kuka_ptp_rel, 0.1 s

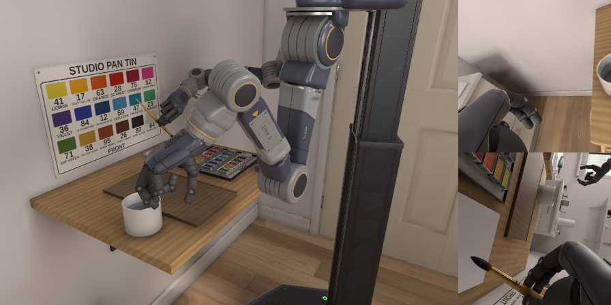R joints 58 55 -81 70 115 -58 -145, 589 -191 127, 75 33 -57, -41 91 0, 7, tips 14 35 124, 23 56 125, 6 57 125, -10 43 56, -22 42 51. L joints 53 16 7 123 23 -108 -29, 321 441 182, 0 0 -100, -95 -31 0, 44, tips 15 -17 124, 24 -76 125, 7 -77 126, -10 -40 66, -21 -39 59. Torso joints 674. Base. Camera 117 965 495, 17 -91 -37, -98 -18 0

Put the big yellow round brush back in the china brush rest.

R: PTP_REL {A1 0.86, A2 0.81, A3 -0.85, A4 1.78, A5 -0.55, A6 -1.64, A7 2.22}
R: GRIP(0.0)
L: GRIP(43.9)
